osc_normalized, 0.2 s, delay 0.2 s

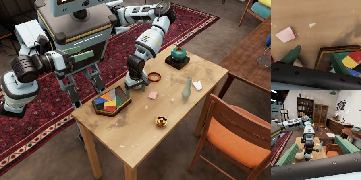R 470 -167 1260, 4 100 -7, 94 -2 34, 110. L 445 101 854, 0 0 -100, -13 -99 0, 88. Base. Camera 1126 -442 1725, -56 45 -70, 62 78 0

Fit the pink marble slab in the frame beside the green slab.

[0.000, 0.000, 0.000, 0.000, 0.000, 0.000, -1.00, 0.073, 0.238, -0.055, -0.005, 0.000, 0.277, -0.60, 0.000, 0.000, 0.000]
